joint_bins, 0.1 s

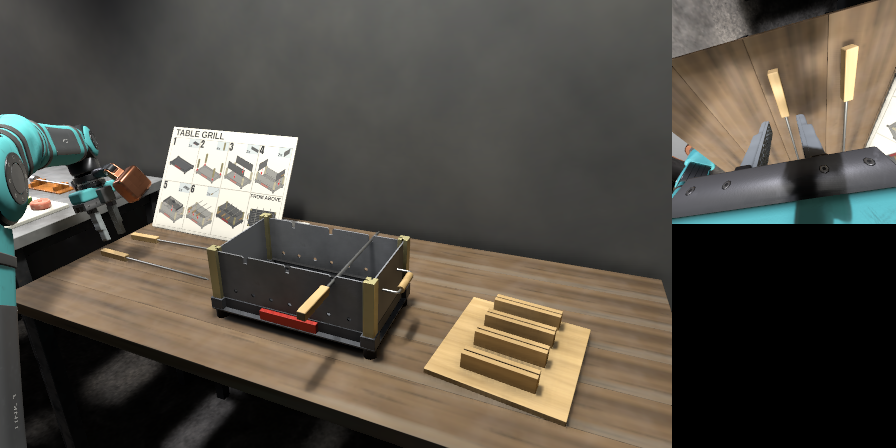R joints -57 27 75 -13 88 132, 548 660 73, 8 -28 -96, 96 28 0, 35. Base. Camera 117 -478 546, 68 62 -39, 66 -75 -2

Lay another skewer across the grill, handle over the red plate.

128 129 132 128 124 129 81 128 128 128
